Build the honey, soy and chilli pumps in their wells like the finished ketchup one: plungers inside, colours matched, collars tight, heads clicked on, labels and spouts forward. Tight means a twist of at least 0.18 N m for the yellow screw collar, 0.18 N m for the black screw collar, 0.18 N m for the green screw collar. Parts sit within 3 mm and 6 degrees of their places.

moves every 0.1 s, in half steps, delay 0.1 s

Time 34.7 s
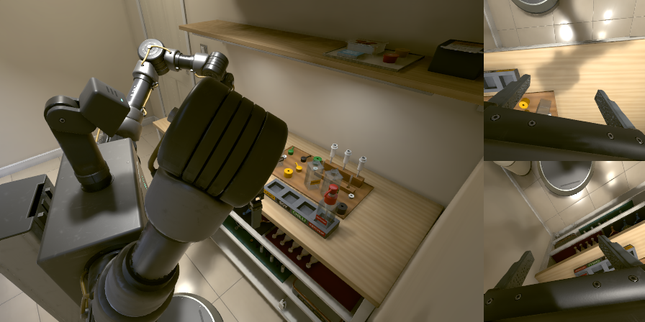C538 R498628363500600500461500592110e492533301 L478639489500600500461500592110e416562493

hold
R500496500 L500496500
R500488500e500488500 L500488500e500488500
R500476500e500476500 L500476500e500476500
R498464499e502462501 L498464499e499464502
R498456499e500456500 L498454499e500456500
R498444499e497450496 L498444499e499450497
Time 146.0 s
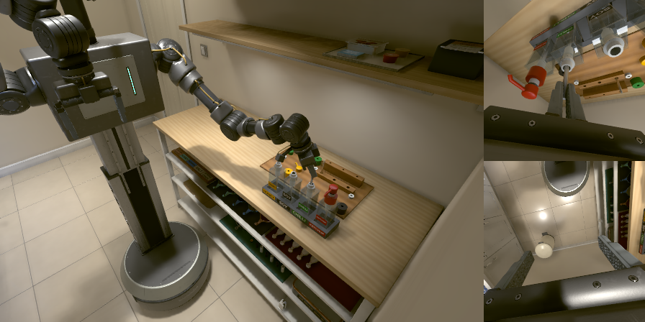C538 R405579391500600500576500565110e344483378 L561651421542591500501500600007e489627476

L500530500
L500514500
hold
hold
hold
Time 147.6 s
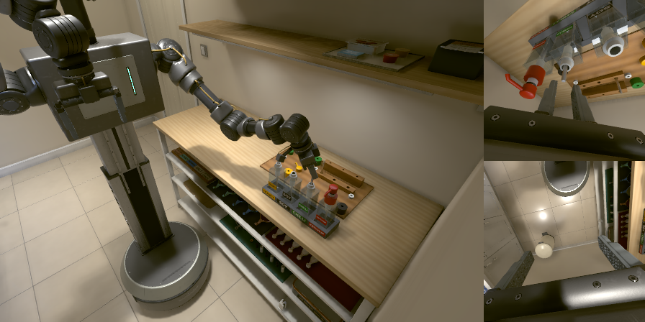C538 R405579391500600500576500565110e344483378 L562648423543590500499500600025e490626476

L548522582500482500500
L553540596500482500500
L555546600500482500500
L552548602500482500500
L552546604500480500500
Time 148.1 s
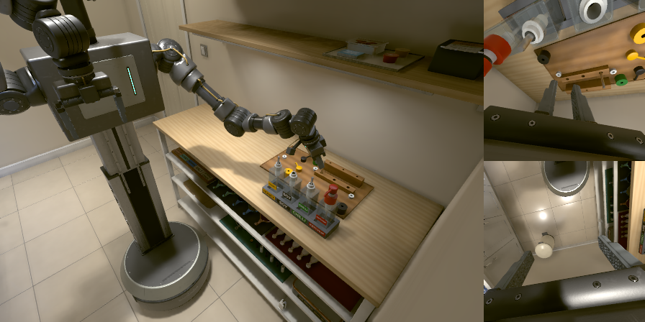C538 R405579391500600500576500565110e344483378 L573653441542591506485500599025e493627485

L550544602500480502500
L550542604502480502500
L550542604502482500500
L549538598502482500500
L546532586500482500500
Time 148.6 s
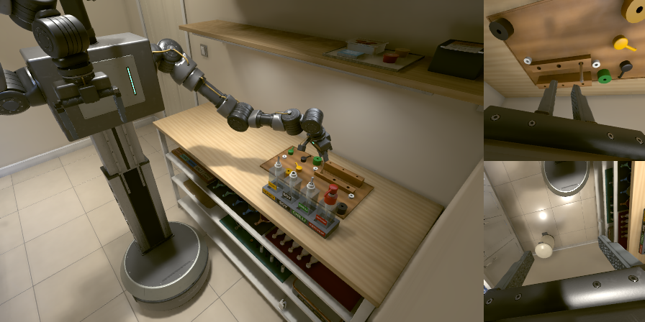C538 R405579391500600500576500565110e344483378 L587665470539591514468500595025e497625496

L533522561500486498500
L516510531
hold
L498498498500500500500
hold
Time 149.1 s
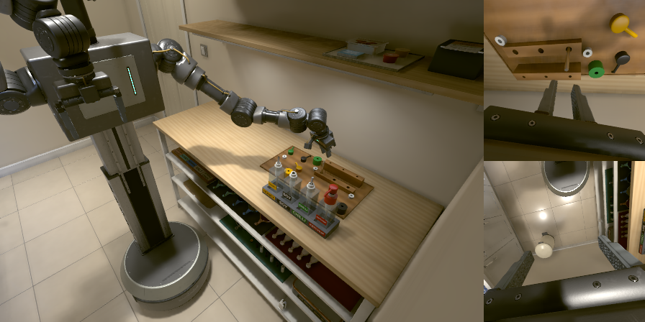C538 R405579391500600500576500565110e344483378 L592669480538591517460500592025e499623498

hold
L502522500
L502546498500500498500
L502564498
L500564498
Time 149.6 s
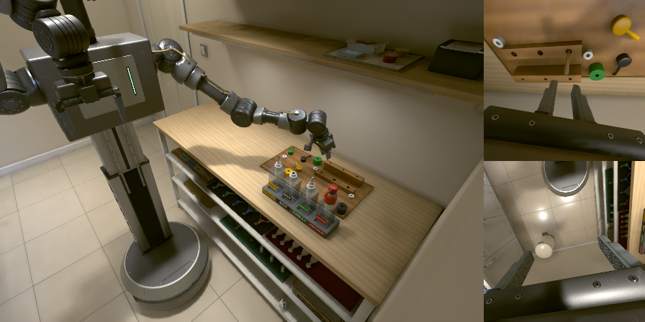C538 R405579391500600500576500565110e344483378 L593675480539591517460500592025e498623497

L500552500
L498536500
L500516500
hold
L500500500
